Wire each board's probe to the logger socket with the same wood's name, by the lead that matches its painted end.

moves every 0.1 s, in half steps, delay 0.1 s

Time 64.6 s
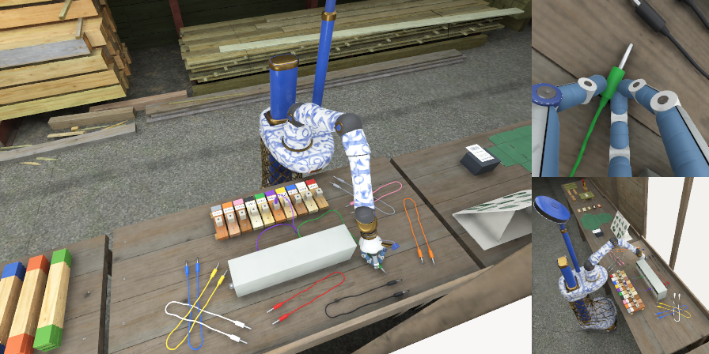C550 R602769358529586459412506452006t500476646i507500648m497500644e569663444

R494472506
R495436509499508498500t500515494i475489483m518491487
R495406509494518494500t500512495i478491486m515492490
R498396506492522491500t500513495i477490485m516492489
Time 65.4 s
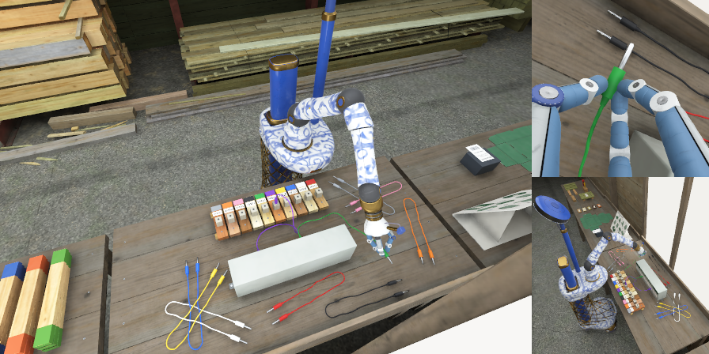C550 R601740360527581448405513470006t500477646i507501648m497501645e569644458

R500460500497516491500t500512495i478491486m515492490
R500478500497510495500
Rm516492489
Ri478490485
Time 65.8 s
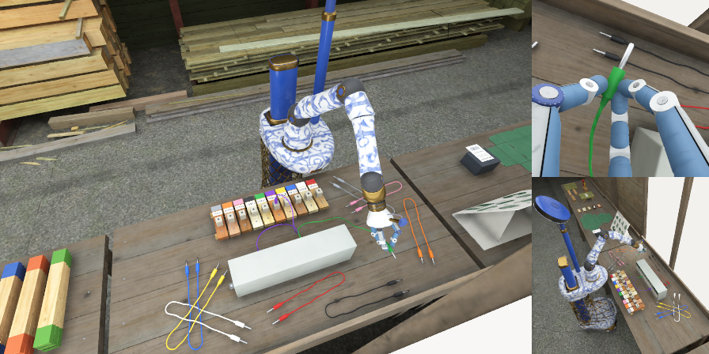C550 R601731360527577442404519481006t500477646i507501648m497501645e569640464

hold
hold
B500498500
B501493500
B502485500
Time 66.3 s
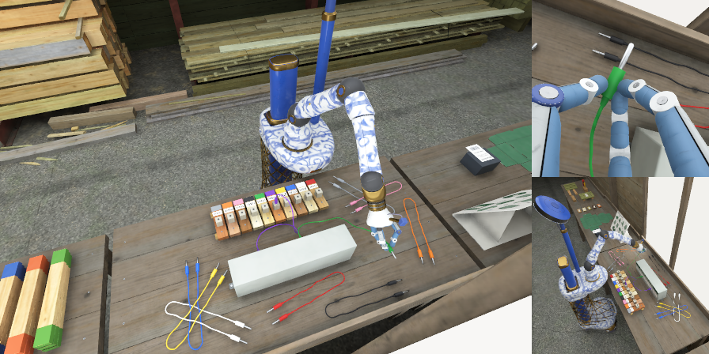C550 R601731360526577442404519481006t500477646i507501648m497501645e569640464

B503478500
B504471500
B506465500
B507458500
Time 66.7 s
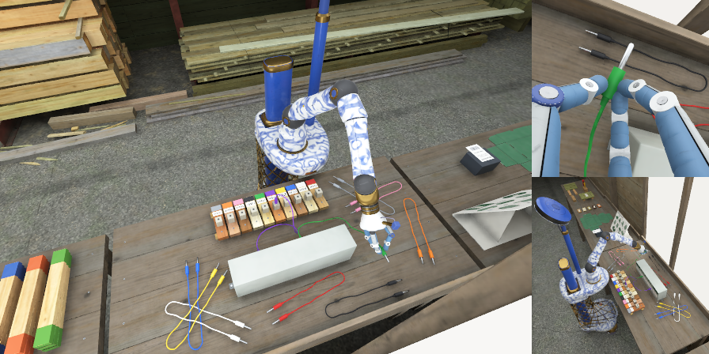C550 R592731356526577442404519481006t500477646i507501648m497501645e561640460

B507453500
B507448500
R500498500 B508443500
B509439500
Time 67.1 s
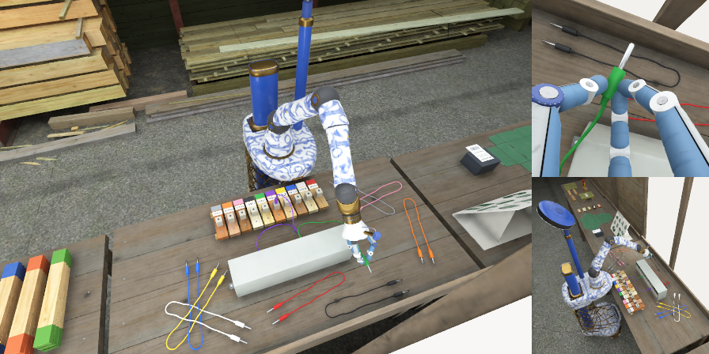C550 R574731347526577442404519481006t500477646i507501648m497501645e543640451

B510437500
B510435500
B510433500
B510432500
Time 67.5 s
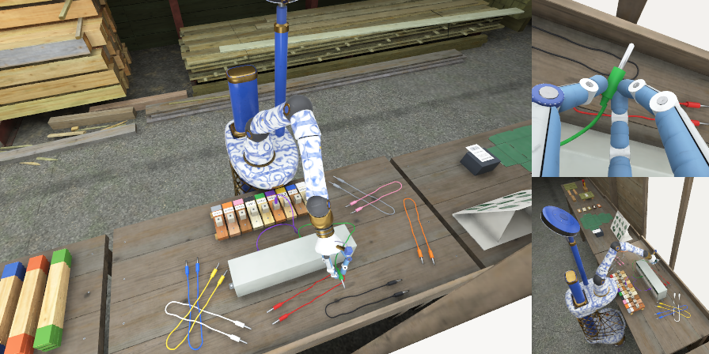C550 R549731334526577442404519481006t500477646i507501648m497501645e518640438

B510432500
B510433500
B510435500
B509438500
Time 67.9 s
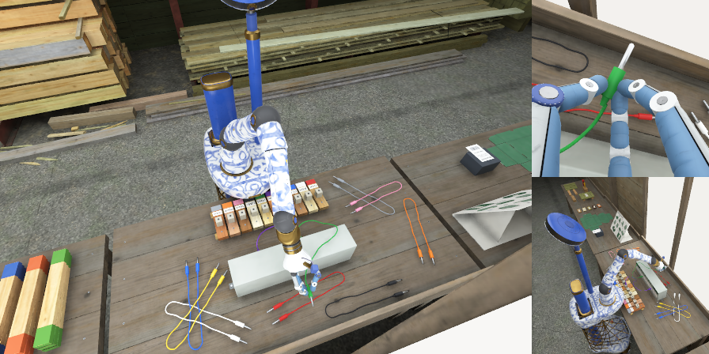C550 R522731321526577442404519481006t500477646i507501648m497501645e490640425

B508441500
B508445500
B508450500
B507455500
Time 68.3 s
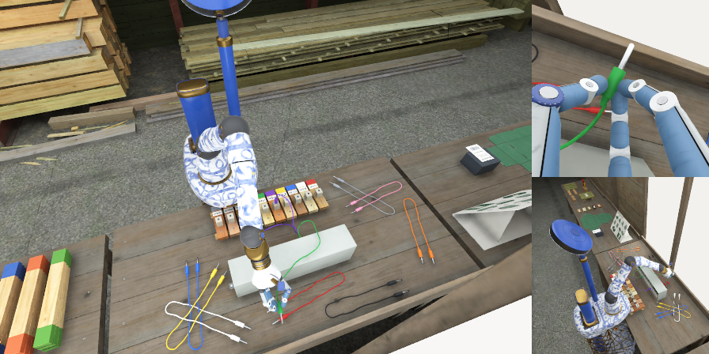C550 R497730309526577442404519481006t500477646i507501648m497501645e467640413

B506460500
B505466500
B504473500
B503481500
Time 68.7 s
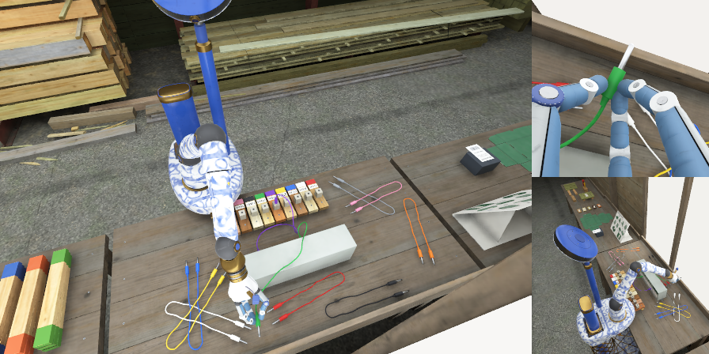C550 R481731301527577442404519481006t500477646i507501648m497501645e450640405

B502488500
hold
hold
hold
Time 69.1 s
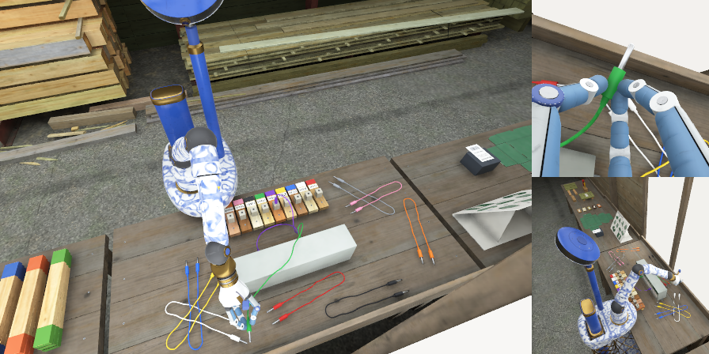C550 R476731298527577442404519481006t500477646i507501648m497501645e445640402

hold
hold
R504496528499504498500
R511490562497508495500
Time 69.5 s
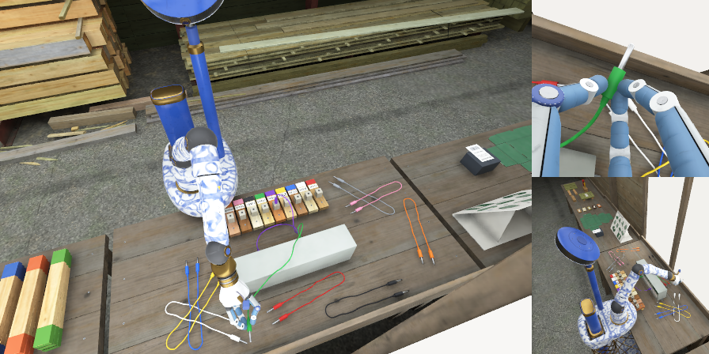C550 R476731299526577442404519481006t500477646i507501648m497501645e445640402

R516484593497512491500
R519484610495516488500t500514494i477490484m517491488
R518486618496520486500t500516493i475488482m519490486
R520486621494522484500t500517492i473487479m521489484
